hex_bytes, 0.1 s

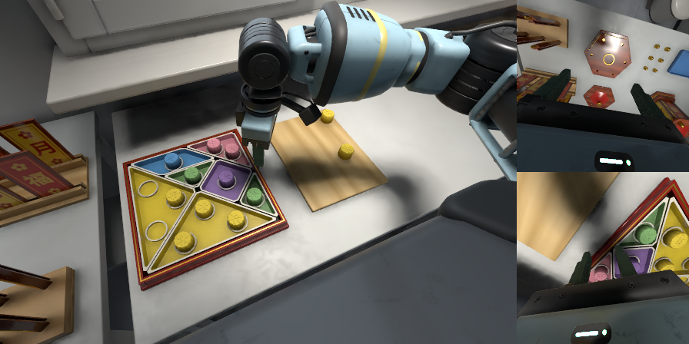R 6 379 320, 0 100 1, -21 0 -98, 43. L -617 147 -51, 0 100 0, -92 0 -39, 110. Base. Head -23 55. Camera 454, 0 82 57, 100 0 0

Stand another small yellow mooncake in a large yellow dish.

94676F7FE8008008009CE800800800800800800000800800800800800
